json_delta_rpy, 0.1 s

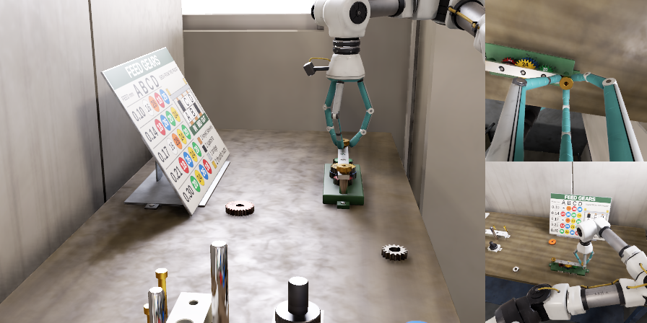R 204 -529 970, 0 0 -100, -90 -44 0, 24, tips 0 -18 199, 17 9 199, -16 9 199. Base. Camera 1200 429 1324, -57 -77 -28, -80 60 -1

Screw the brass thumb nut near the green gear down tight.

{"arm": {"position": {"x": 0.1, "y": 0.5, "z": 0.3}, "rotation": {"roll": 0.0, "pitch": 0.0, "yaw": -12.0}, "grip": 0.05}}
